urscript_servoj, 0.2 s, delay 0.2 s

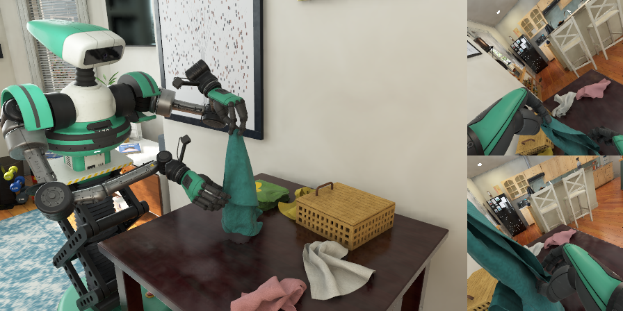R joints 51 9 -69 98 -20 -73 139, 570 126 892, 60 65 -47, 74 -67 2, 27, tips 15 27 124, 21 69 125, 4 69 125, -13 67 122, -28 69 109. L joints 76 42 -42 114 41 -93 46, 579 157 1082, 26 -1 -97, -97 1 -26, 0, tips 4 -58 116, 19 -43 120, 3 -64 128, -13 -51 122, -27 -53 109. Torso joints 210. Camera 1264 -603 1352, -63 71 -32, 75 66 -3
servoj([0.8832, 0.1596, -1.1962, 1.7030, -0.3521, -1.2782, 2.4335]) # right
rq_move(183) # right
set_thumb([0.015, 0.027, 0.124]) # right
set_index([0.021, 0.069, 0.125]) # right
set_middle([0.004, 0.069, 0.125]) # right
set_ring([-0.013, 0.067, 0.122]) # right
set_little([-0.028, 0.069, 0.109]) # right
servoj([1.3243, 0.7298, -0.7381, 1.9831, 0.7116, -1.6209, 0.8109]) # left
rq_move(255) # left
set_thumb([0.004, -0.058, 0.116]) # left
set_index([0.019, -0.043, 0.120]) # left
set_middle([0.003, -0.064, 0.128]) # left
set_ring([-0.013, -0.051, 0.122]) # left
set_little([-0.027, -0.053, 0.109]) # left
set_torso([0.210])

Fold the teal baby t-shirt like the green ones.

servoj([0.8868, 0.1540, -1.1938, 1.6975, -0.3494, -1.2780, 2.4304]) # right
rq_move(208) # right
set_thumb([0.015, 0.031, 0.124]) # right
set_index([0.021, 0.062, 0.125]) # right
set_middle([0.004, 0.062, 0.125]) # right
set_ring([-0.013, 0.063, 0.122]) # right
set_little([-0.028, 0.065, 0.109]) # right
set_thumb([0.019, -0.075, 0.105]) # left
set_index([0.020, -0.037, 0.117]) # left
set_middle([0.005, -0.045, 0.119]) # left
set_ring([-0.013, -0.051, 0.121]) # left
